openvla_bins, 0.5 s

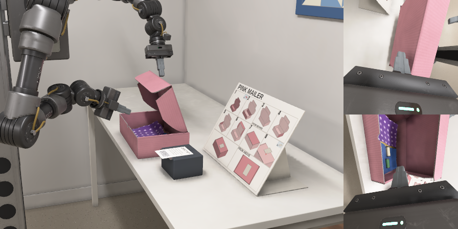R -169 -13 1620, 67 29 68, 36 -93 5, 0. L -43 -173 1821, 13 98 -13, -95 9 -30, 0. Base. Camera 1412, 1 -96 -29

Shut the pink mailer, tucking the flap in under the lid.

119 121 150 131 139 131 0 130 137 111 129 128 128 1 128 128 128
